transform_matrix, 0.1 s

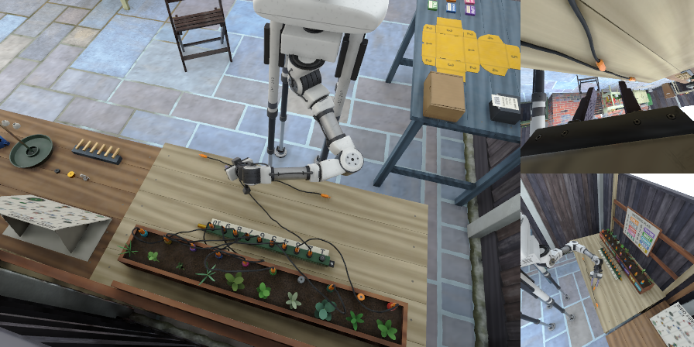R 537 -220 64, -47 -57 -67, 76 -65 3, 41. Base. Camera 1146 114 1151, -48 -16 -86, -29 96 -2
matrix: 0.459 0.755 -0.468 0.537 0.494 -0.655 -0.572 -0.220 -0.738 0.032 -0.674 0.064; gripper: 0.041
base: 0.000 0.000 0.000

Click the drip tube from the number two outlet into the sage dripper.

matrix: 0.413 0.778 -0.474 0.537 0.498 -0.629 -0.597 -0.220 -0.762 0.010 -0.647 0.052
